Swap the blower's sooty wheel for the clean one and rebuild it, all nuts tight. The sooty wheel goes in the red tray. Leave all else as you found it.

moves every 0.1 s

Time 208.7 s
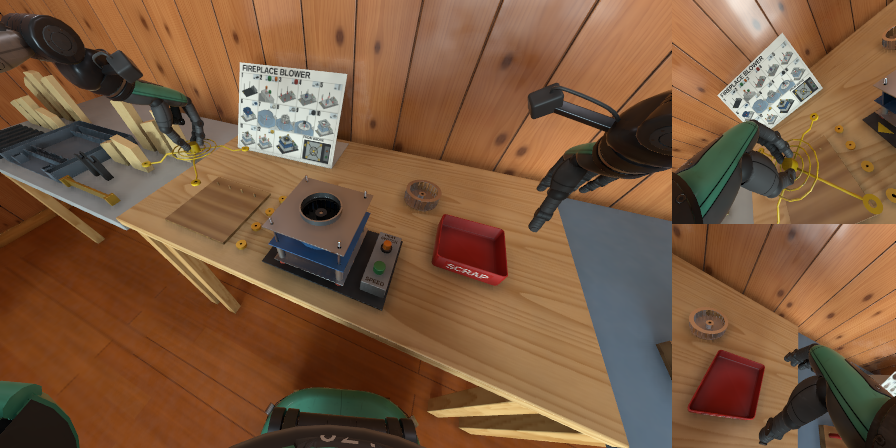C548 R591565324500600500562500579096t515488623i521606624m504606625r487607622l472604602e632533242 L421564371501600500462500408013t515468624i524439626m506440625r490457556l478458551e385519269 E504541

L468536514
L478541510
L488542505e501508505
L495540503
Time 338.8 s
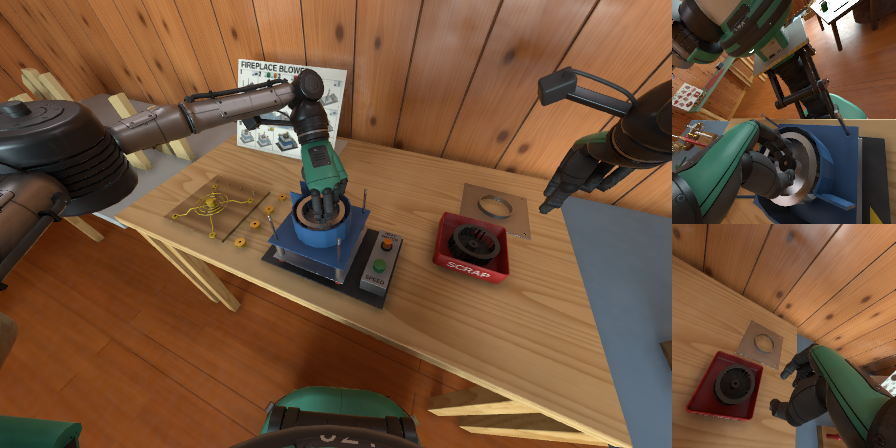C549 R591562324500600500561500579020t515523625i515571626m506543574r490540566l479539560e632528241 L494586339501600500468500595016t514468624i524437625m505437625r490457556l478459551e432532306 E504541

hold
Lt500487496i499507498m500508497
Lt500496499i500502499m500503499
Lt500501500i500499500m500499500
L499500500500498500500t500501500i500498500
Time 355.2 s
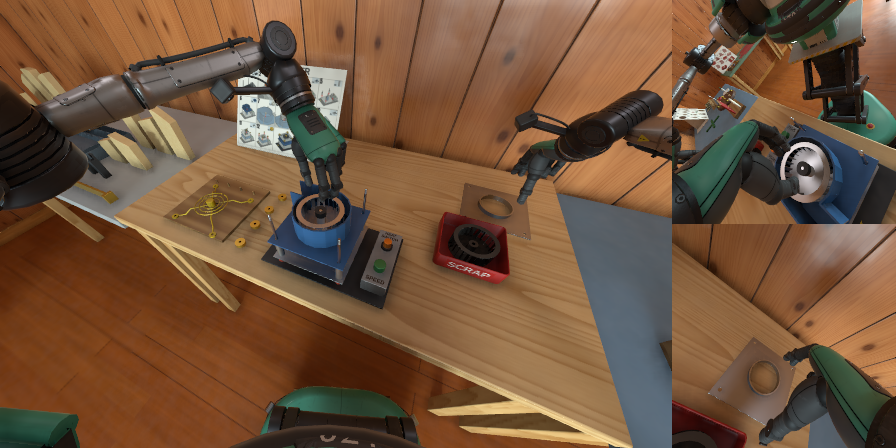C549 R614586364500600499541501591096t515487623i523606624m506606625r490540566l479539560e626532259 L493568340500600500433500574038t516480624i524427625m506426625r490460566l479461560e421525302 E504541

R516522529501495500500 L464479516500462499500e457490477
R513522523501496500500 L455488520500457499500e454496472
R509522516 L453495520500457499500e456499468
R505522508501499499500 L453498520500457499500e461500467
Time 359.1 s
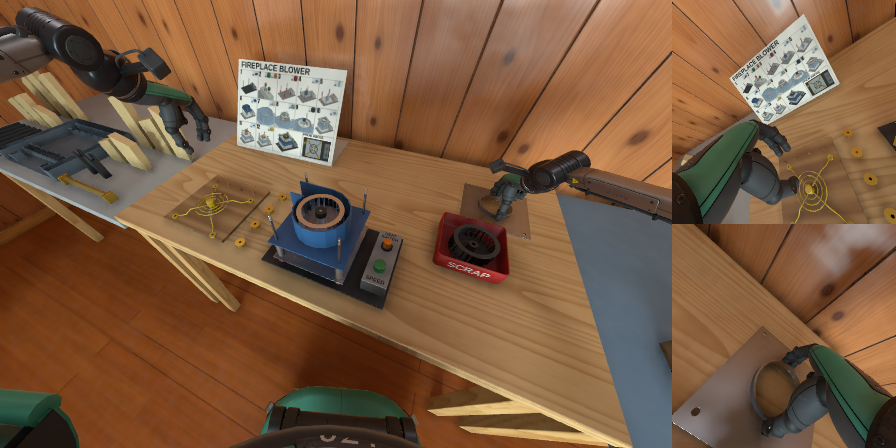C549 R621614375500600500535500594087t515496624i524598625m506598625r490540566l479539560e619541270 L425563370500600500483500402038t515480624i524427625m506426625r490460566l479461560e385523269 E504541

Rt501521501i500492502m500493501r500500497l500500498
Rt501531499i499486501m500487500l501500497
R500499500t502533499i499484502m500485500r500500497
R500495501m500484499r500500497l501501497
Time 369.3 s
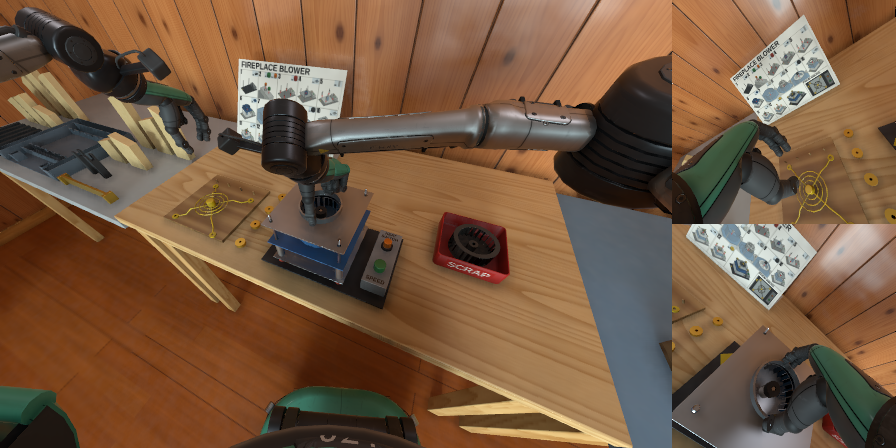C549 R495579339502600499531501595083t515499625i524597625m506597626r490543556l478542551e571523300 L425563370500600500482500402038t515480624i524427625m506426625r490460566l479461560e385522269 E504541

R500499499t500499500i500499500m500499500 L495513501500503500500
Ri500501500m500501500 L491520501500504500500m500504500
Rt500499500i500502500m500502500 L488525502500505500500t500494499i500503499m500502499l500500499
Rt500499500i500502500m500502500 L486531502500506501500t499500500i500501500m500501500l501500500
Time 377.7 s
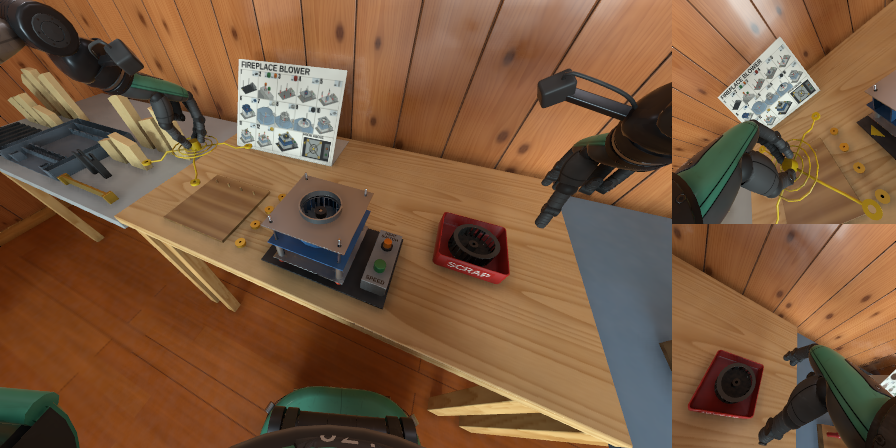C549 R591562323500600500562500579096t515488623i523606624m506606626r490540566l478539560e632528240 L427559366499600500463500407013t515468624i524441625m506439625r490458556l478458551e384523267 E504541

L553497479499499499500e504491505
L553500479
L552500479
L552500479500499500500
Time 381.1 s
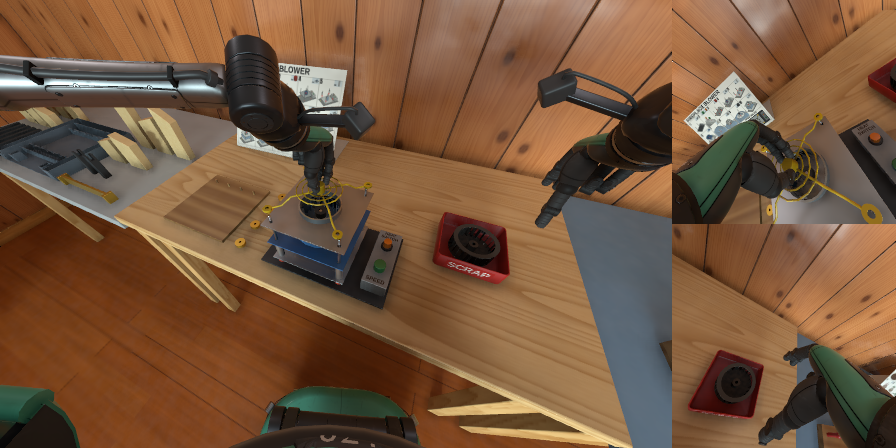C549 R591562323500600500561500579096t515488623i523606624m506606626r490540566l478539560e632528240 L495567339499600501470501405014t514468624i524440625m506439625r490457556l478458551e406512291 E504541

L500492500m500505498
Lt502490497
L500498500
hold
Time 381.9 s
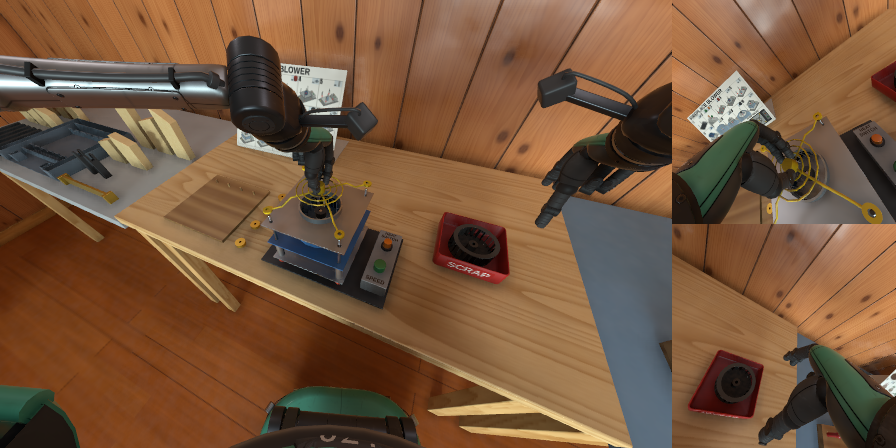C549 R591562323500600500561500579096t515488623i523606624m506606626r490540566l478539560e632528240 L495568339499600502473502404014t515469624i524441625m506439625r490457556l478458551e406512291 E504541

L500510499
L500508499500499500500
L499506500e500499500
hold
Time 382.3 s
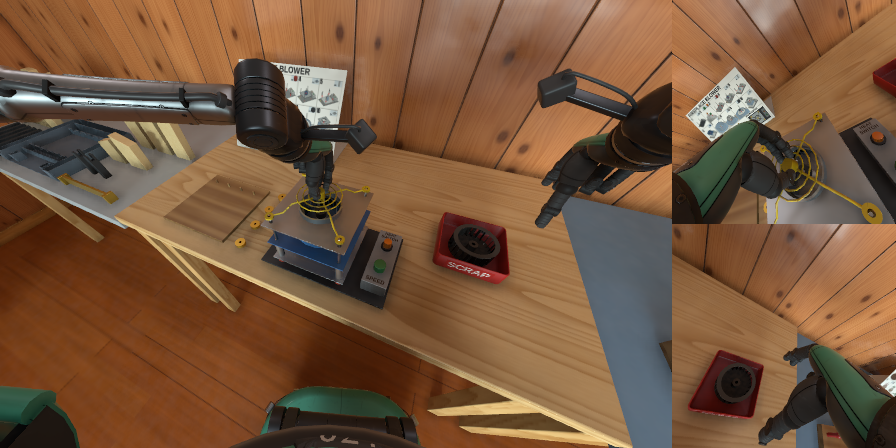C549 R591562323500600500561500579096t515488623i523606624m506606626r490540566l478539560e632528240 L495571339499600502474502404014t515469624i524441625m506439625r490457556l478458551e406513291 E504541

hold
hold
L500505499
L500509500
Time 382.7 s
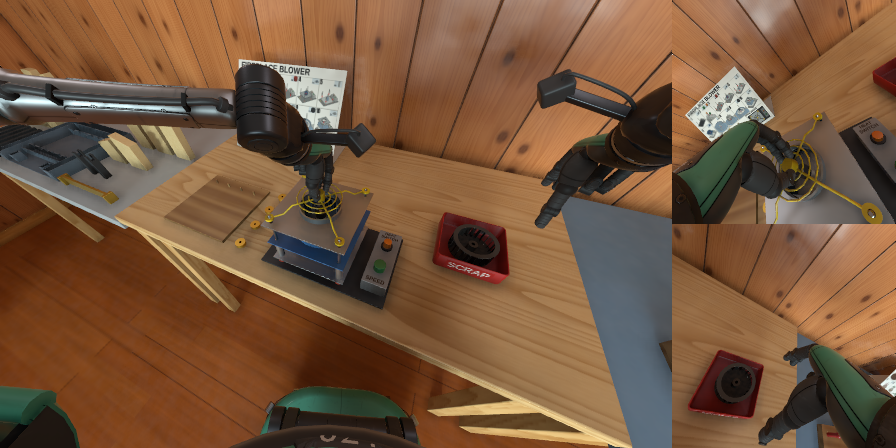C549 R591562323500600500561500579096t515488623i523606624m506606626r490540566l478539560e632528240 L495572339499600502474502404014t515469624i524441625m506439625r490457556l478458551e406513291 E504541

L500509500
L500506500
hold
L500501500
L500501500t502488497i498507498
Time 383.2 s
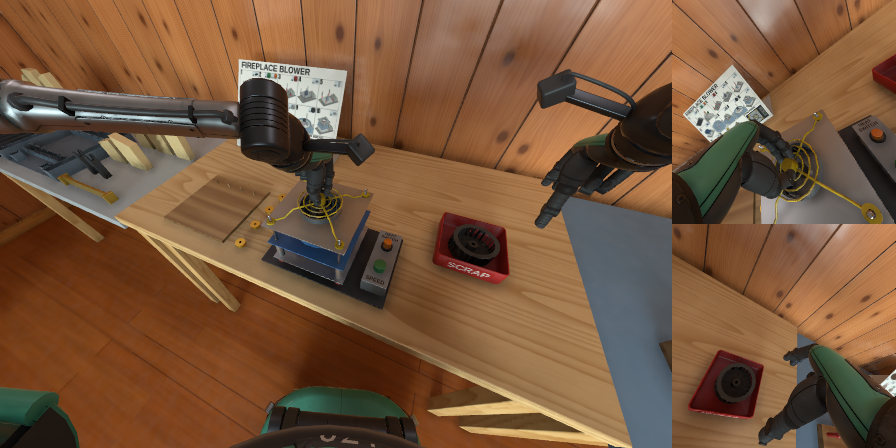C549 R591562323500600500561500579096t515488623i523606624m506606626r490540566l478539560e632528240 L495575339499600502474502404014t515469624i524441625m506439625r490457556l478458551e407514292 E504541

hold
Lt502490498i499505499m500504499
Lt501497499i500502499m500501499
Lt500501500i501500500m500499500
Lt500502500i500499500m500499500
L500500500t500502500i500498500m500498500
Lt500503500i500497500m500497500
L500499500t500506500i500493500m500494500r500501501l500501501
L500493500t501507500i500493500r500501502
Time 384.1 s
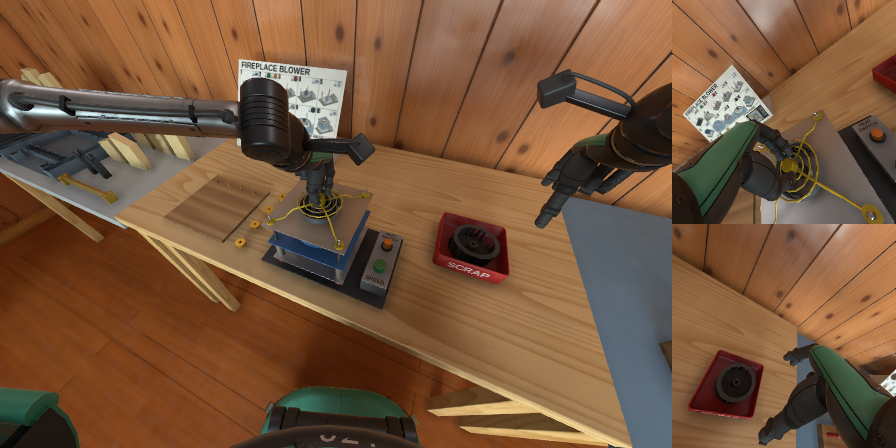C549 R591562323500600500561500579096t515488623i523606624m506606626r490540566l478539560e632528240 L495575339499600502474502404021t514472624i524436625m506435625r490457556l478458551e407514292 E504541

L499486500500502500500t501507501r500502506l500501504
L495479505500505500500t500501501r500501504l501502506
L491477512500509500500
L482480523500514500500i499500500r500502503l501500503
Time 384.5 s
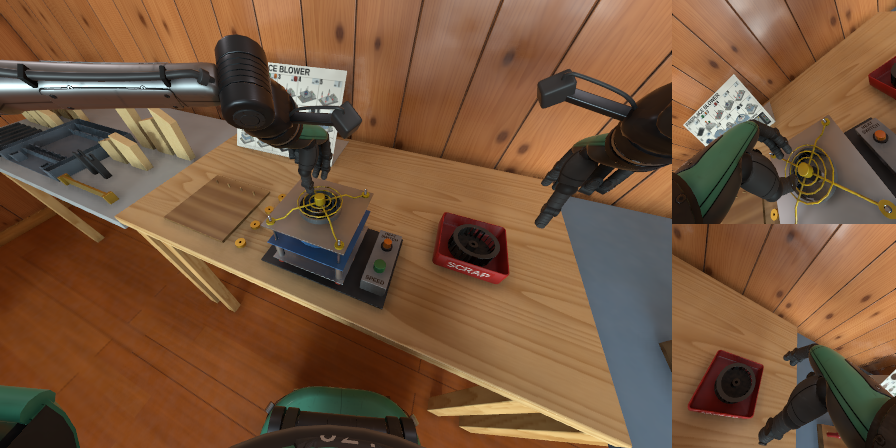C549 R591562323500600500561500579096t515488623i523606624m506606626r490540566l478539560e632528240 L492566342499600502464502407030t515476625i524431625m506431625r490459561l478461557e404513290 E504541

L475485533500518500500r500502503l500500502
L469492540499520500500r500501503e488508491
L467496543499522500500e493509495
L466498545500522501500r500499501l501500501
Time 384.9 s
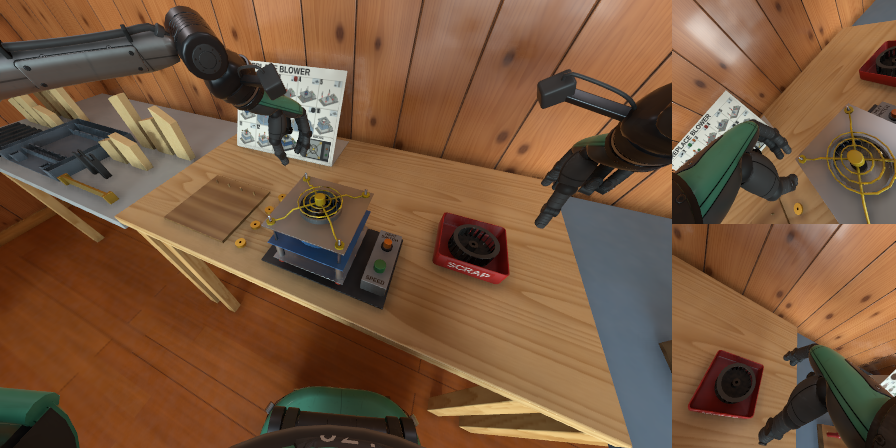C549 R591562323500600500561500579096t515488623i523606624m506606626r490540566l478539560e632528240 L479563360500600501437500422029t515476625i523431625m506431625r490461564l478461559e399516286 E504541

L466500545500522501500r500499501
L466505544500522500500r500499501
L467512542500521500500
L472525537500519500500r500500501
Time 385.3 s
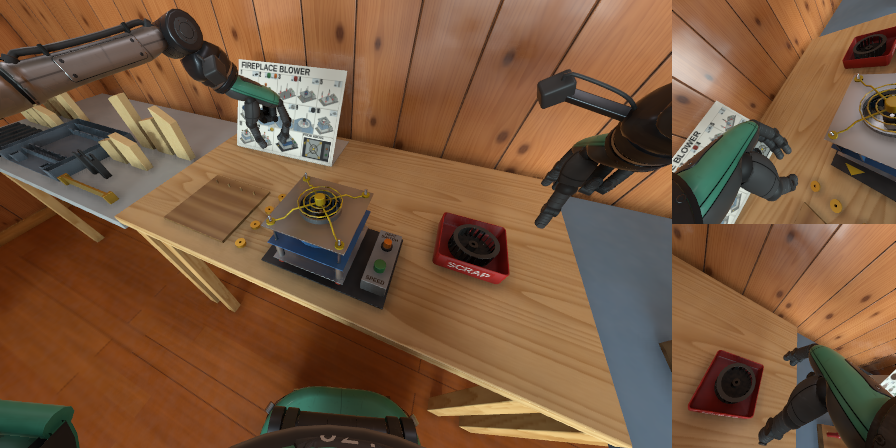C549 R591562323500600500562500579096t515488623i523606624m506606626r490540566l478539560e632528240 L465567378500600499416500446029t515476625i523431625m506431625r490460565l479460559e404523292 E504541

L478536530501515500500
L486545518501509500500e515520512
L493548508e507518505
L497546503501501501500
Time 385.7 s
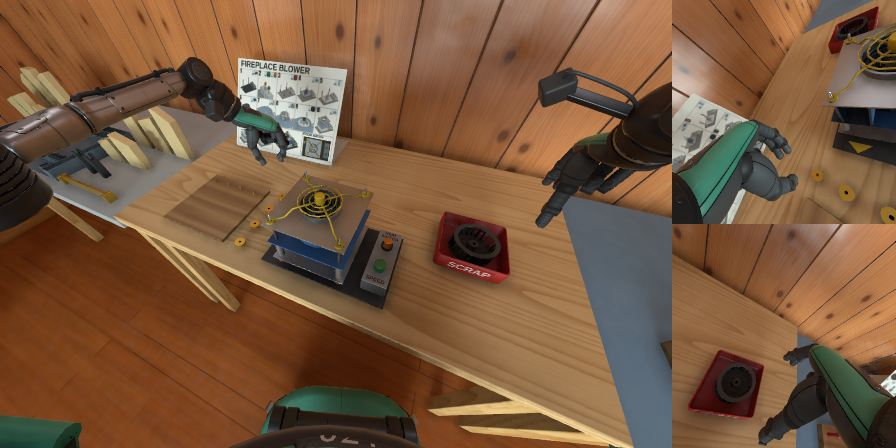C549 R591562323500600500561500579096t515488623i523606624m506606626r490540566l478539560e632528240 L460586385500600499410500456029t515476625i523431625m506431625r490460566l479460559e411532298 E504541

L499541501
L500538499
L500533500
L500527500
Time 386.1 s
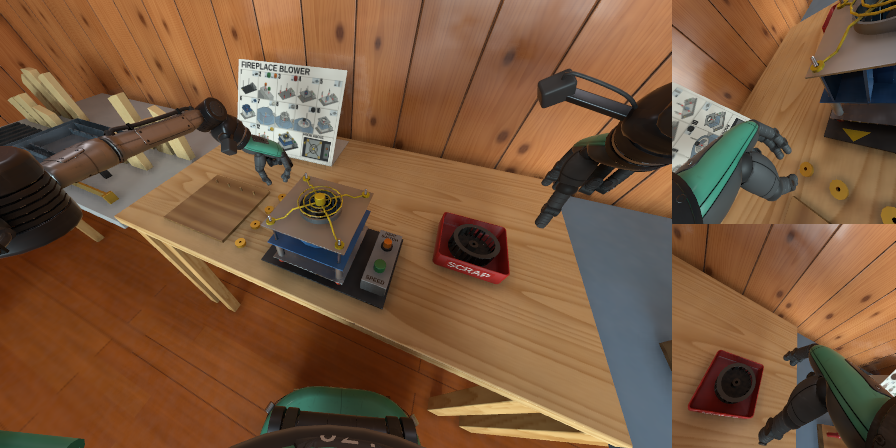C549 R591562323500600500561500579096t515488623i523606624m506606626r490540566l478539560e632528240 L460602385500600500410500456029t515476625i523431625m506431625r490460566l479460559e413539298 E504541

L500521500
L499516500
L500512500
L500506500
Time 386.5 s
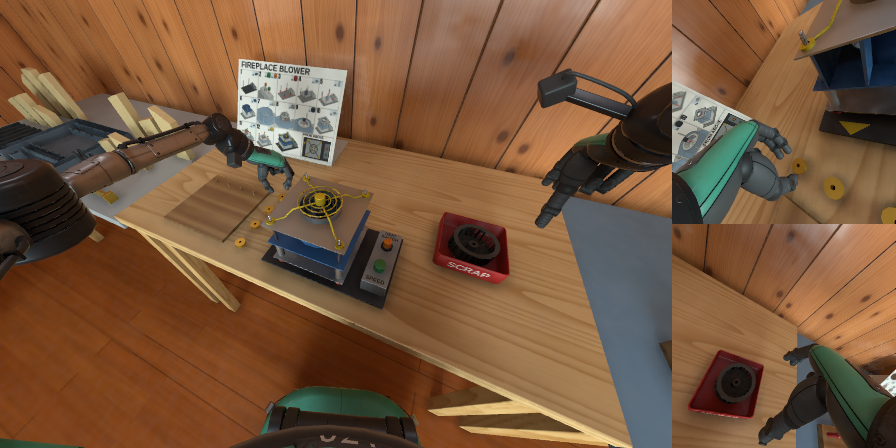C549 R591562323500600500561500579096t515488623i523606624m506606626r490540566l478539560e632528240 L460608385500600500410500456029t515476625i523431625m506431625r490460566l479460559e415543299 E504541

hold
hold
L501504498t500501500i500498500m500498500e499498500
L503509497t500505500i500494500m500494500
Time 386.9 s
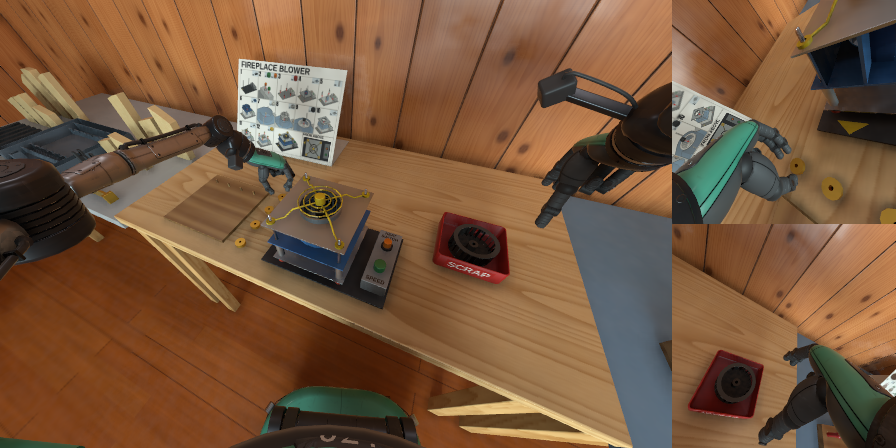C549 R591562323500600500561500579096t515488623i523606624m506606626r490540566l478539560e632528240 L460610384500600500410500456031t515476625i523430625m506430625r490460566l479460559e415543299 E504541

L502511498
L501510499
L500510500
L500510500
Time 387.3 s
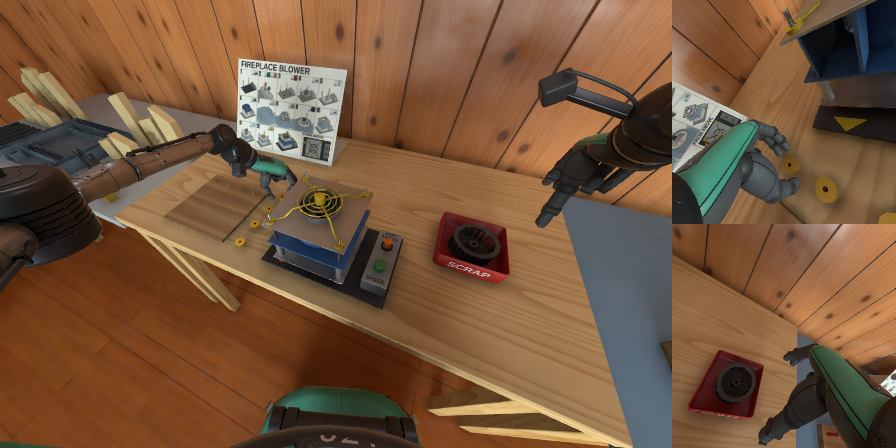C549 R591562323500600500561500579096t515488623i523606624m506606626r490540566l478539560e632528240 L461614384500600500410500456040t514481625i523425625m506426625r490460566l479460559e415545299 E504541

L500507500
L500505500
hold
hold
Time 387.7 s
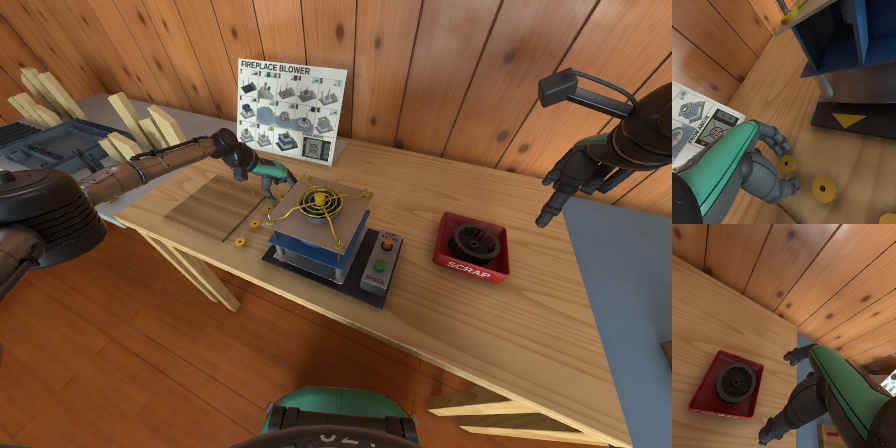C549 R591562323500600500561500579096t515488623i523606624m506606626r490540566l478539560e632528240 L461616384500600500410500456040t514481625i523425625m506426625r490460566l479460559e416546299 E504541

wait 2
Lt501494500i500503500m500503500
Lt501492500i500505500m500505500
Li500505500
Lt500494500i500505500m500505500
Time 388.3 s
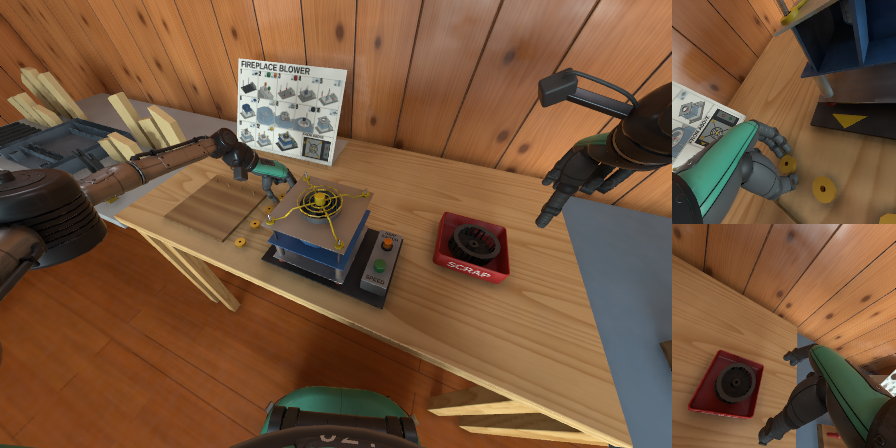C549 R591562323500600500561500579096t515488623i523606624m506606626r490540566l478539560e632528240 L461616384500600500410500456031t515475625i523429625m506429625r490460566l479460559e416546299 E504541

Lt500494500i500505500m500505500
Li500505500m500505500
Lt500494499i500505500m500505500
Lt500496499i500502500m500501500
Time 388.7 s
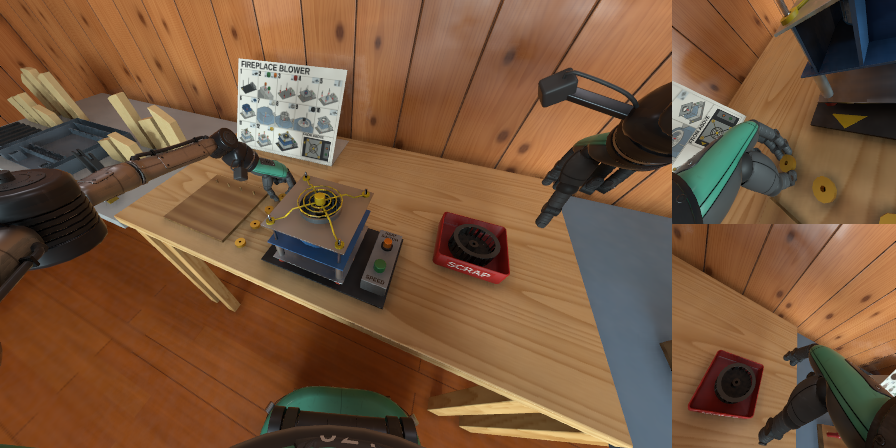C549 R591562323500600500561500579096t515488623i523606624m506606626r490540566l478539560e632528240 L461616384500600500410500456021t515470625i524434626m506434626r490460566l479460559e416546299 E504541

Lt500492498i500503499m500502499r500500499l500500499
Lt501487496i499505498m500504498r500500497l500500497
L500496500t501487496i499506498m500506498
L500492500t501487496i499507498m500507498r500500497
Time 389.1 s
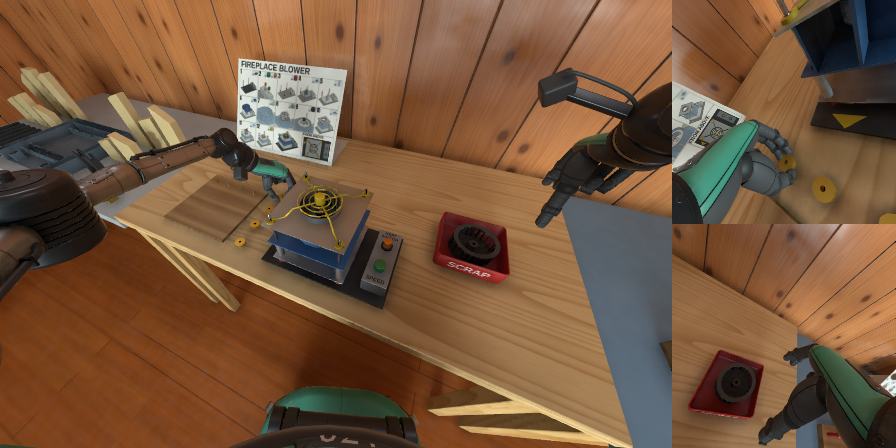C549 R591562323500600500561500579096t515488623i523606624m506606626r490540566l478539560e632528240 L461616384500600500410500456019t515468624i524434626m506434625r490460564l479460557e416546299 E504541

L500489500i499508498r500500497l501499498
L500489499l501499498
L500492499r500500497l501499498
Lr500500497l500500498
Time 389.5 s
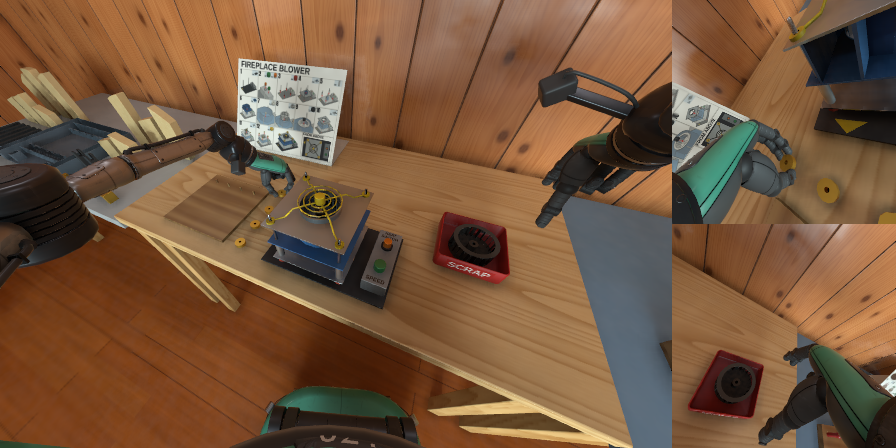C549 R591562323500600500561500579096t515488623i523606624m506606626r490540566l478539560e632528240 L461612384500600500410500456019t515469624i524434625m506435626r490460561l479459555e415544298 E504541

hold
Lr500499498l500500498
L500498500
L500492500
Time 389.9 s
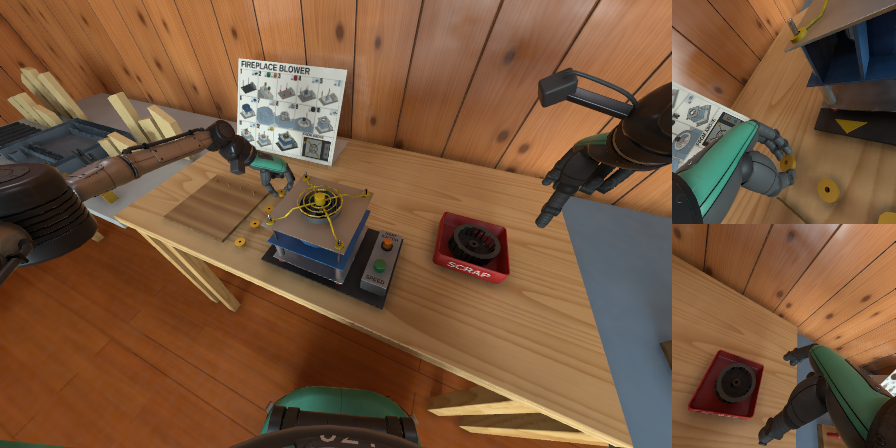C549 R591562323500600500561500579096t515488623i523606624m506606626r490540566l478539560e632528240 L461611384500600500410500456019t515469624i524434625m506435626r490459558l479459552e415544298 E504541

L500485500m500506497r500499499l500499499
L500477500
L500469500e495484499
L500460500t502487496r499499499e494479499
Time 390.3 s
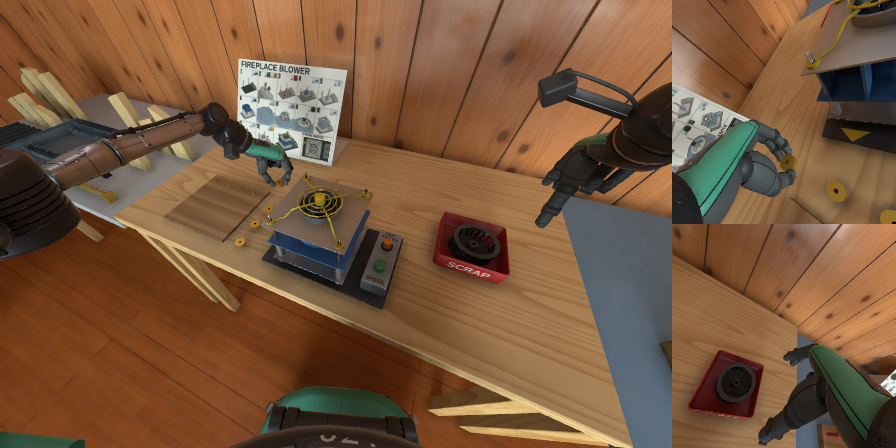C549 R591562323500600500561500579096t515488623i523606624m506606626r490540566l478539560e632528240 L461600384500600500410500456018t515468624i524434625m506436625r490459557l478458552e413540298 E504541

L500453499e494478499
L500448499e496479499
L501445498500499500500e496477498
L508446495500491500500e492475494
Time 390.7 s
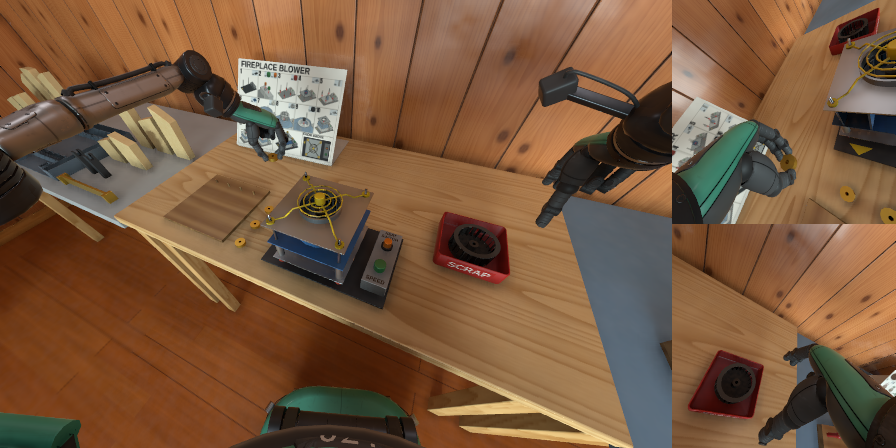C549 R591562323500600500561500579096t515488623i523606624m506606626r490540566l478539560e632528240 L461578384500600501411500454018t515468624i524434626m506436625r490458556l478458551e410530297 E504541

L515451490499482500500e488473489
L522463486499472500500
L528477482500465499500
L532487480500462499500
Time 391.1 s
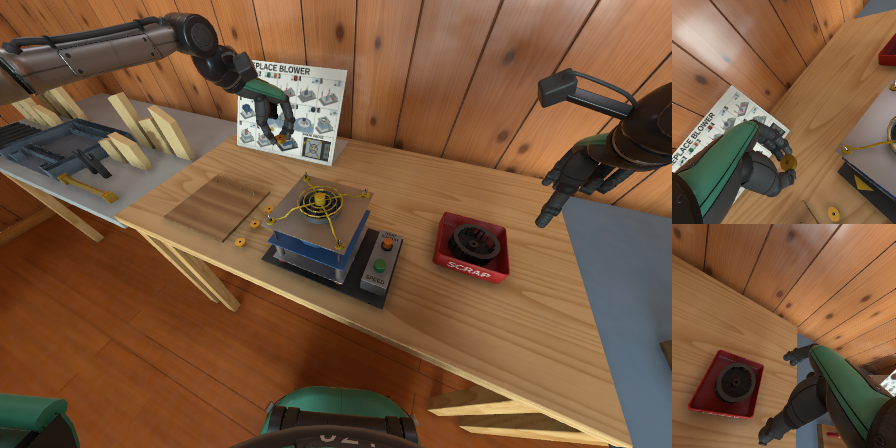C549 R591562323500600500561500579096t515488623i523606624m506606626r490540566l478539560e632528240 L471564377499600500439500420018t515468624i524434626m506436625r490458556l478458551e405519292 E504541

L532492481499462499500
L533496481499461499500e518473504
L535499480500457499500
L536499478500454499500
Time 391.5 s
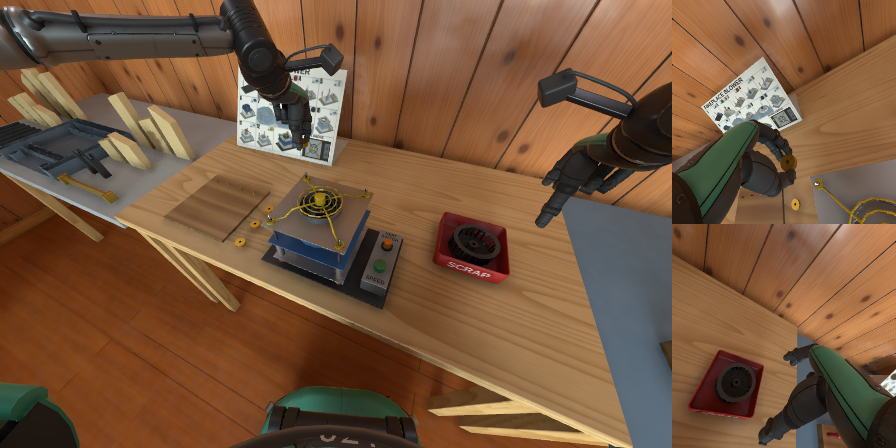C549 R591562323500600500561500579096t515488623i523606624m506606626r490540566l478539560e632528240 L486563369500600500496500400018t515468624i524434626m506436624r490458556l478458551e412508294 E504541

L537500477500454499500
L538500478500454500500e561485517
L538500478499453500500e568489514
L538501477499453500500e571498511
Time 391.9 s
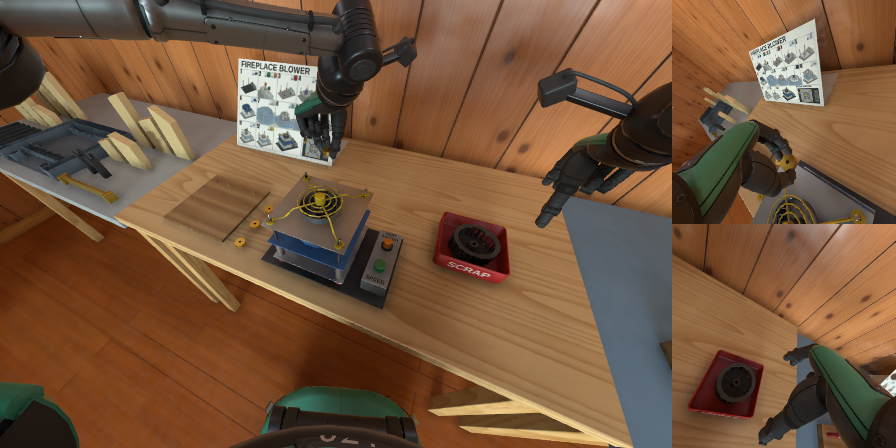C549 R591562323500600500562500579096t515488623i523606624m506606626r490540566l478539560e632528240 L501563360500600501561501420018t515468624i524434626m506436624r490458556l478458551e437502301 E504541

L537502477498454500500t503488497i499508498m500504499r500499499e570507507
L535504478498455499500e567514503
L532507480499459499500e558525502
L526509483499465500500
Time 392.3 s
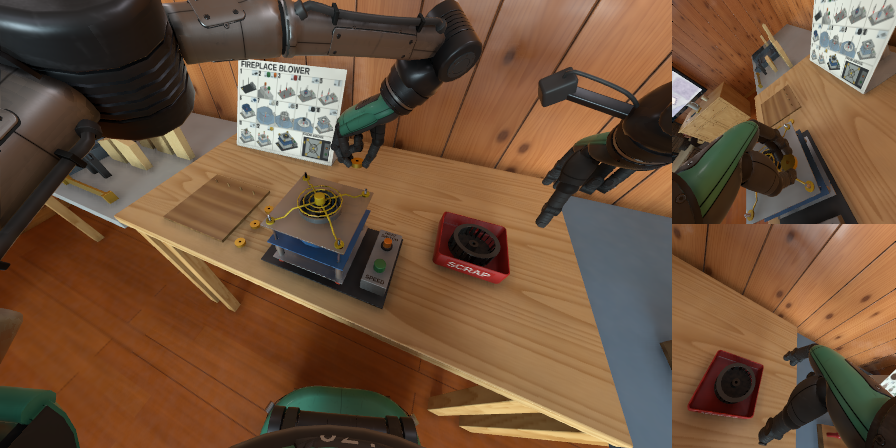C549 R591562323500600500561500579096t515488623i523606624m506606626r490540566l478539560e632527240 L516564351500600501596500472018t516468625i524434626m506436625r490457556l478458551e464507303 E504541

L518513487499472500500e537518495
L512513491499480499500e527511495
L506513495500488499500e515507497
L502511498500495500500
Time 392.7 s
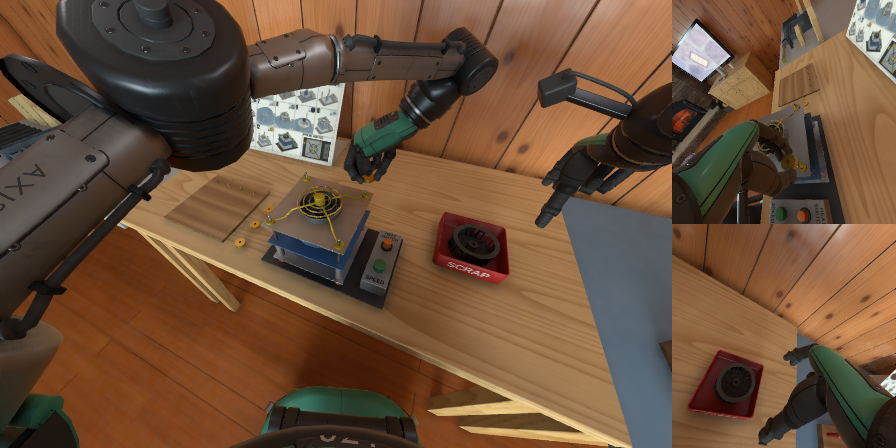C549 R591562323500600500562500579096t515488623i523606624m506606626r490540566l478539560e632528240 L520570348500600500600500498018t516468625i524434626m506436625r490457556l478458551e476513301 E504541

L500505500
hold
hold
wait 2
L499504501
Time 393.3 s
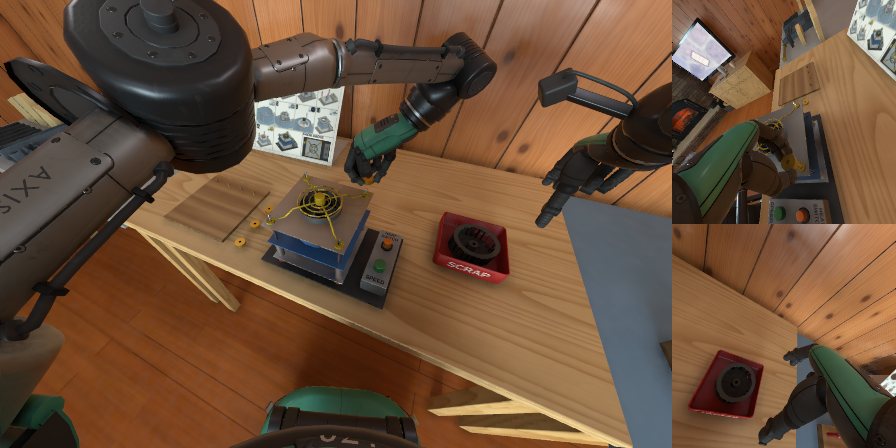C549 R591562323500600500561500579096t515488623i523606624m506606626r490540566l478539560e632528240 L520571348500600500600500498018t516468625i524434626m506436625r490457556l478458551e476514301 E504541

L499509501500499500500
L499511500e498510503
L500511500e497512503
L500509500e498509502
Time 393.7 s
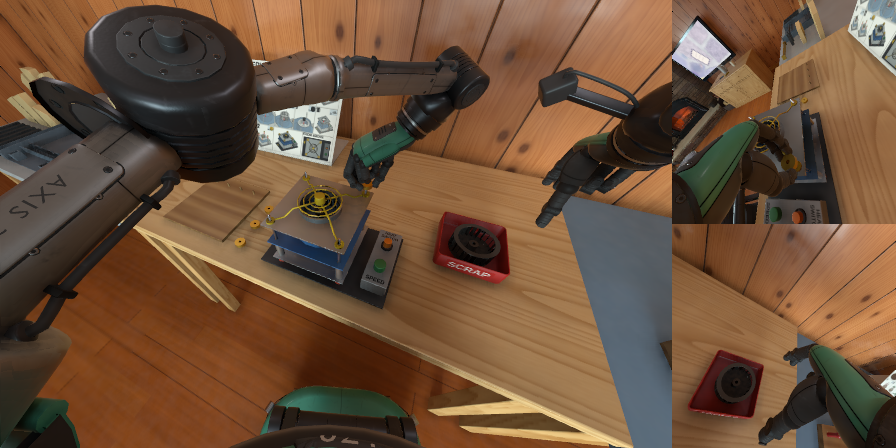C549 R591562323500600500561500579096t515488623i523606624m506606626r490540566l478539560e632528240 L520575348500600500600500499018t516468625i524434626m506436625r490457556l478458551e476518302 E504541

L500506500e499506501
hold
hold
Lt501488496i498509497m500503499
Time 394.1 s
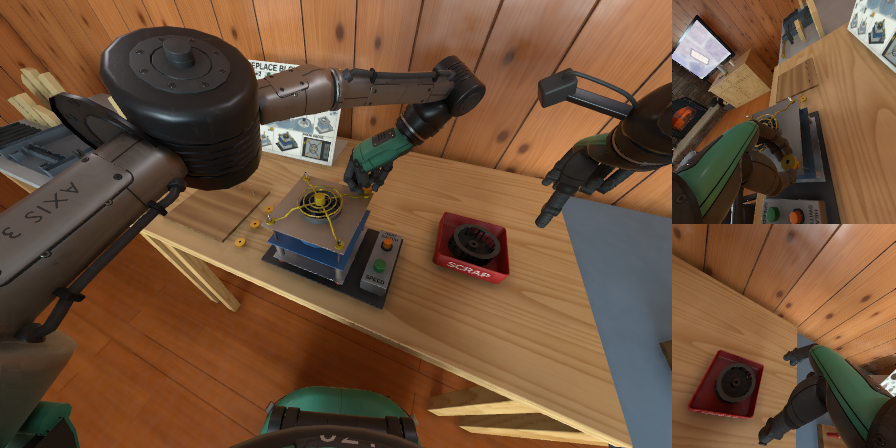C549 R591562323500600500562500579096t515488623i523606624m506606626r490540566l478539560e632528240 L520577348500600500600500499018t516468625i524434626m506436625r490457556l478458551e476519302 E504541

hold
Lt501485496i498510497m500504499
L499501500t501483495i499511497m500505498
L499502501
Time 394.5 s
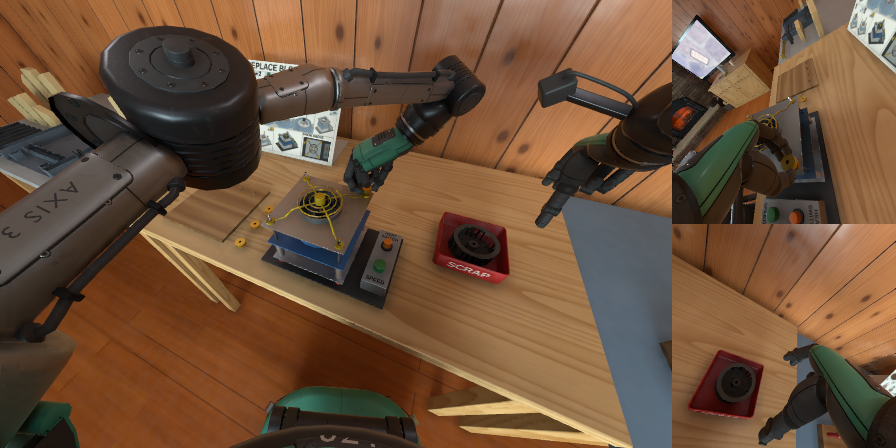C549 R591562323500600500561500579096t515488623i523606624m506606626r490540566l478539560e632528240 L520577348500600500600500499018t516468624i523434625m506436625r490457556l478458551e476520302 E504541

L499502502
L499502502500501500500t503483494
L498501501500508500500e491503504
L498501501500518500500e482503507
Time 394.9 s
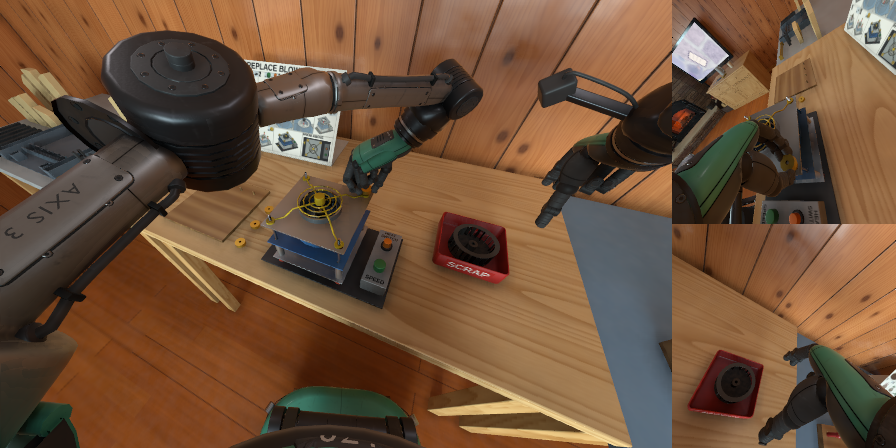C549 R591562323500600500561500579096t515488623i523606624m506606626r490540566l478539560e632528241 L520578349500600500600500494018t515469624i524435625m507436625r490457556l478458551e474520303 E504541

L499501502500534500500e469504510
L499500502500549500500
L499500502500556500500e453484506
L499500502501558500500t505482494
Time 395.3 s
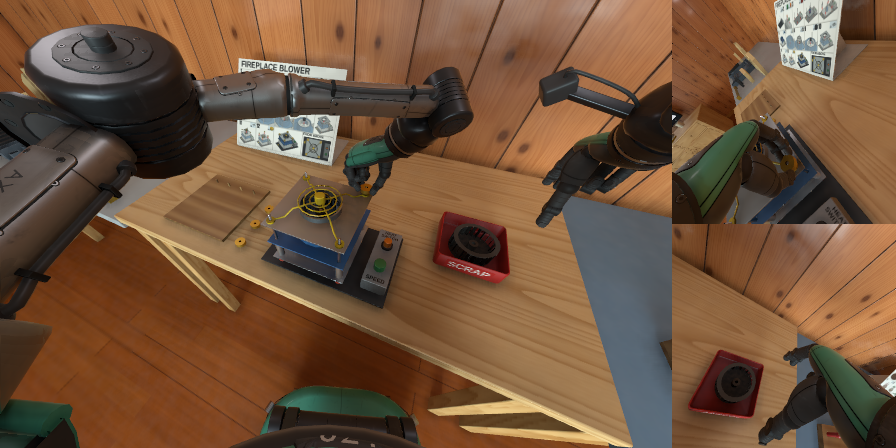C549 R591561323500600500561500579096t515488623i523606624m506606626r490540566l478539560e632528240 L520578349500600499576500435018t514469624i524436625m506437624r490457556l478458551e459518307 E504541

L500500502501558500500
L500500502500558500500
L500500502500558500500
L501500501501558500500
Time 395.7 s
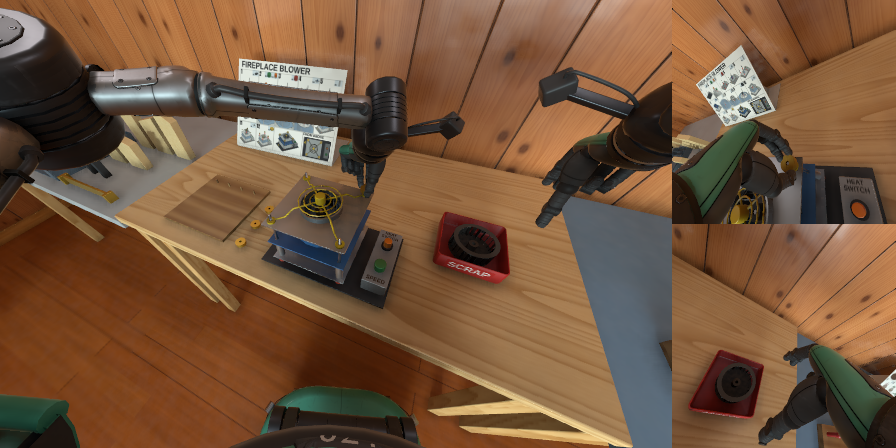C549 R591562323500600500561500579096t515488623i523606624m506606626r490540566l478539560e632528240 L519578349500600499501499400018t515470624i524436625m506438624r490457556l478458551e437517306 E504541

L501499501501556500500e459507491
L501500501500554500500
L501500500501550499500
L501499500501546499500
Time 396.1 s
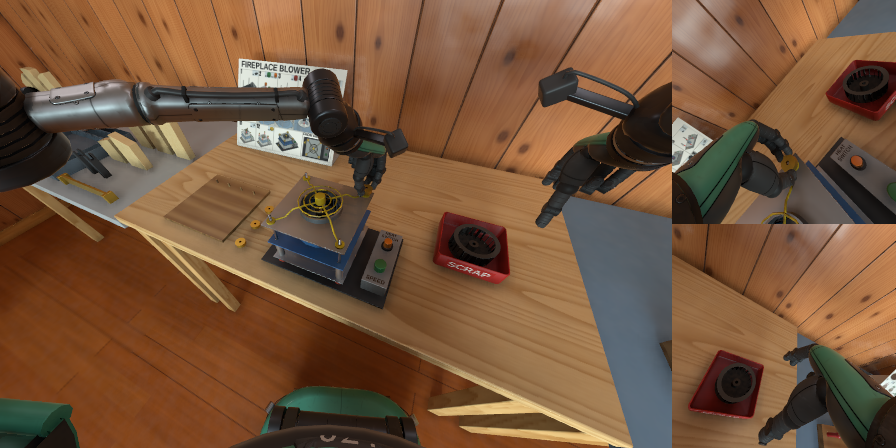C549 R591562323500600500561500579096t515488623i523606624m506606626r490540566l478539560e632528240 L519578349499600500430499429018t516469624i524436625m506438624r490457556l478458551e423521302 E504541

L501500500500545499500
L501500500500544500500e506519504
L501500500500544500500e514516506
L501500500500548500500
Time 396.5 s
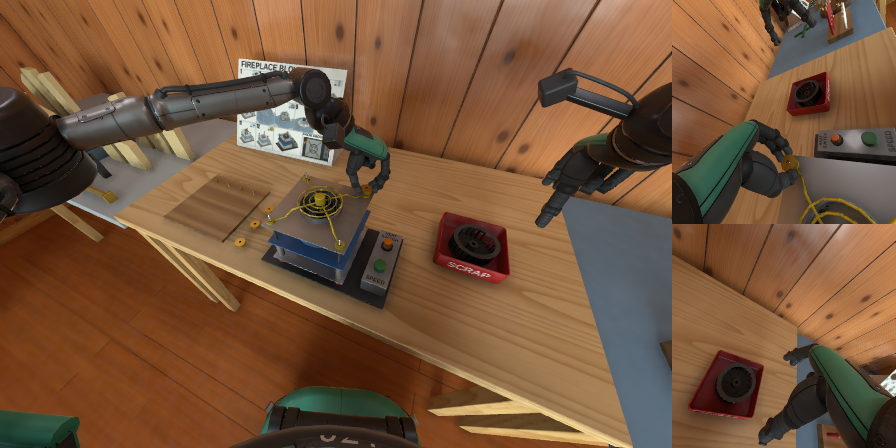C549 R591562323500600500561500579096t515488623i523606624m506606626r490540566l478539560e632528240 L519578349499600500401499487018t516469624i524435625m506437624r490457556l478458551e425529304 E504541

L500500499500553500500
L500501499501557500500e552508511
L500501499501558501500
L500501498501551501500
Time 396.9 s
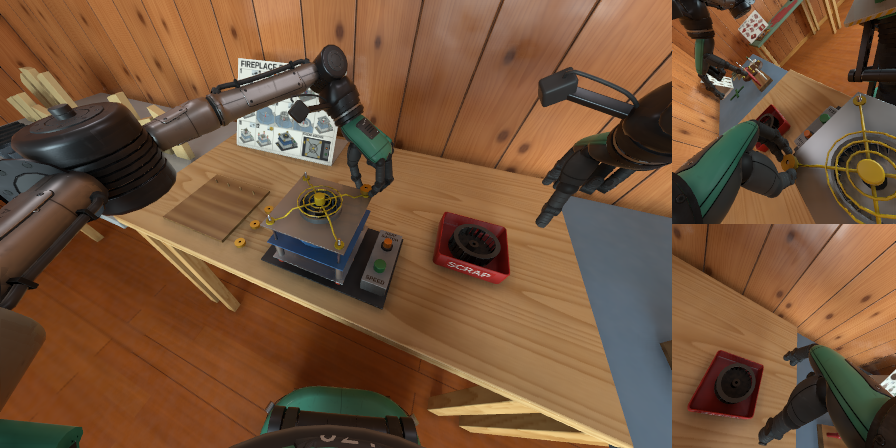C549 R591562323500600500561500579096t515488623i523606624m506606626r490540566l478539560e632528240 L519578349501600500423500564018t516469624i524435625m506437624r490457556l478458551e446533308 E504541

L500501498500540501500
L499501499500534502500
L499501499501530502500
L498500498501519502500
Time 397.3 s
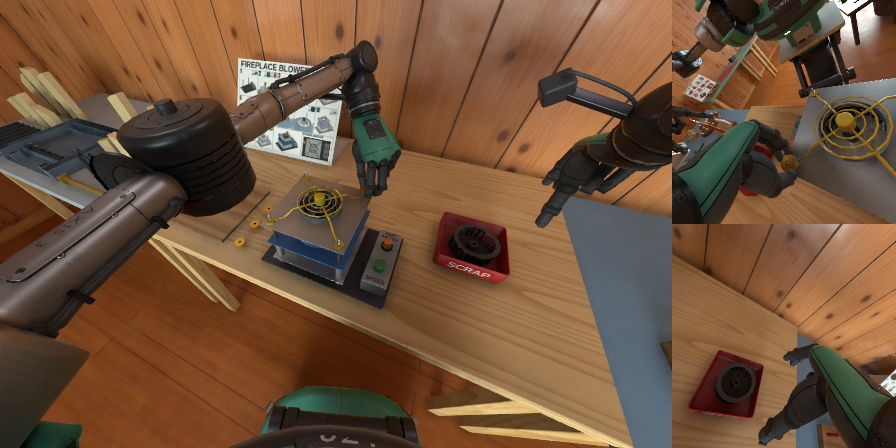C549 R591562323500600500561500579096t515488623i523606624m506606626r490540566l478539560e632528240 L520578349502600499467502594018t516469624i524435625m506437624r490457556l478458551e471531305 E504541

hold
Lt504481494i498509497m500502499
hold
Lt504485496i499506498m500502500
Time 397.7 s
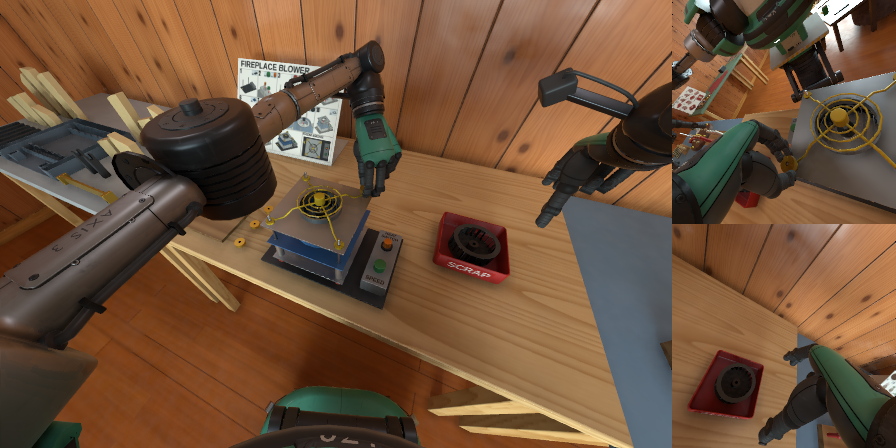C549 R591562323500600500561500579096t515488623i523606624m506606626r490540566l478539560e632528240 L520578349501600499473502596018t515470624i523437625m506438624r490457556l478458551e475531303 E504541

Lt501495499i500502500m500501500
Lt500501500i501500500m500499500
L498501500501498501500t500501500i500499500
L498501501501496501500t501501500i500498500m500498500
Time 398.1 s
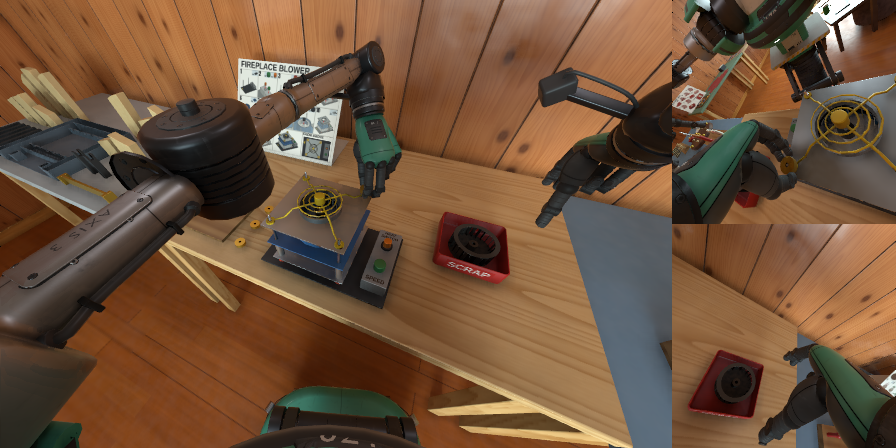C549 R591562323500600500561500579096t515488623i523606624m506606626r490540566l478539560e632528240 L519578349501600499471501596022t514473625i524436625m506437624r490457556l478458551e474531304 E504541

L499500502501491500500t501501500i500497500m500497500
L499500501501483500500t501505499i500494500m500494500r500501501l500501501e463501510
L499500501501468500500m500494500r500501502l500502504
L499499501500456500500t500503500m500496501r500502506l500501503
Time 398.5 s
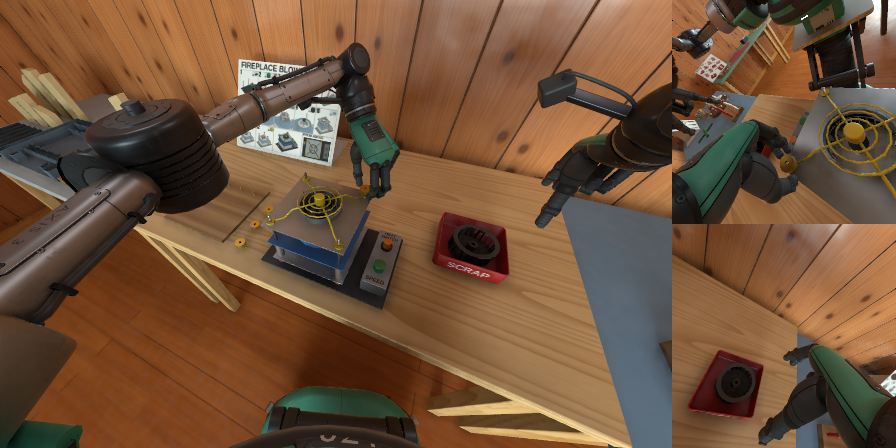C549 R591562323500600500561500579096t515488623i523606624m506606626r490540566l478539560e632528240 L519579349499600500440499580032t515477624i524430625m506430624r490458558l478460554e459532308 E504541

L499499501500449499500m500498501r500501504l501502503e430505501
L499498500500445498500l501501504
L499498499500443498500r500502503l501501504e438493490
L500498500500444498500
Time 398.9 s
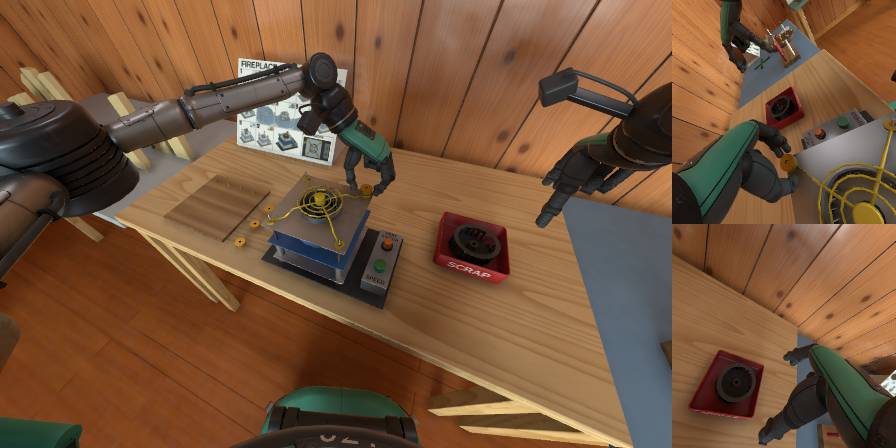C549 R591562323500600500561500579096t515488623i523606624m506606626r490540566l478539560e632528240 L519578349499600500401499512033t515478625i524430625m506429625r490461563l479461558e432532306 E504541

L501498500500448498500r500501503e466473488
L501499499501454498500l500500501
L500499499501457499500
L500499499500458499500r500499501
